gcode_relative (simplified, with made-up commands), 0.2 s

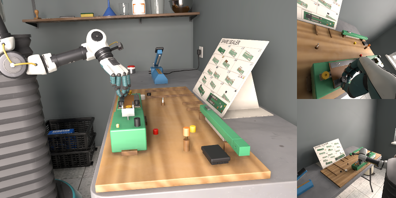R 426 -343 92, 0 1 -100, 37 -93 -1, 7, tips 14 34 124, 23 60 126, 5 52 124, -10 43 56, -22 42 51. Base. Camera 122 -1201 315, 42 87 -27, 89 -45 -5

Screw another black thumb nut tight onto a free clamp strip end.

G91 G1 X0.9 Y0.8 Z0.3 A0.1 B-0.3 C-22.5 S0.0
M100 (thumb) -6.1 -23.2 10.2
M100 (index) 2.3 15.3 6.6
M100 (middle) -0.6 6.8 3.4
